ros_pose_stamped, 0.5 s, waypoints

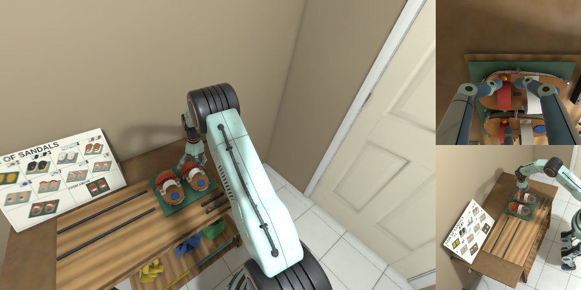R 488 -294 78, -1 0 -100, -66 75 0, 80, tips 0 -21 147, 18 10 147, -88 51 135. Base. Camera 23 143 737, 46 -61 -65, -80 -60 0
pose: {position: {x: 0.4883, y: -0.2936, z: 0.0779}, orientation: {x: 0.351, y: -0.936, z: -0.001, w: 0.004}}
gripper: {position: 0.0799}
thumb: {thumb_x: 0.0000, thumb_y: -0.0209, thumb_z: 0.1468}
index: {index_x: 0.0181, index_y: 0.0102, index_z: 0.1469}
middle: {middle_x: -0.0883, middle_y: 0.0514, middle_z: 0.1351}
base: {forward: 0.0000, left: 0.0000, turn_left: 0.000}

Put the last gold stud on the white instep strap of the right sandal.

pose: {position: {x: 0.4960, y: -0.2970, z: 0.0785}, orientation: {x: 0.351, y: -0.936, z: 0.002, w: -0.001}}
gripper: {position: 0.0802}
thumb: {thumb_x: 0.0000, thumb_y: -0.0210, thumb_z: 0.1462}
index: {index_x: 0.0176, index_y: 0.0105, index_z: 0.1470}
middle: {middle_x: -0.0885, middle_y: 0.0516, middle_z: 0.1348}
base: {forward: 0.0001, left: 0.0002, turn_left: 0.000}
